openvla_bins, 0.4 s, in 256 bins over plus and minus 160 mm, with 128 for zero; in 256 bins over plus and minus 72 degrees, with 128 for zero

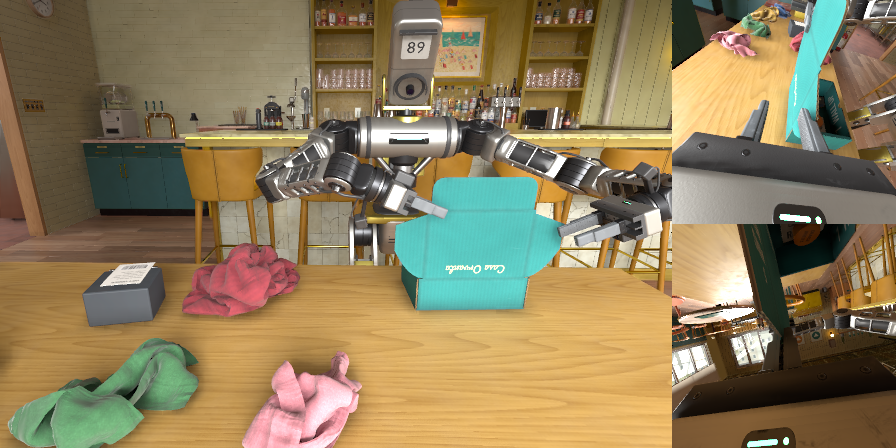R 204 -25 714, 93 35 13, -2 -30 95, 2. L 457 21 694, -93 37 10, -1 -29 96, 42. Base. Camera 402, 0 -96 -28

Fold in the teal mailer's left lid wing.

128 128 128 128 128 128 0 112 118 158 128 128 128 97 128 128 128
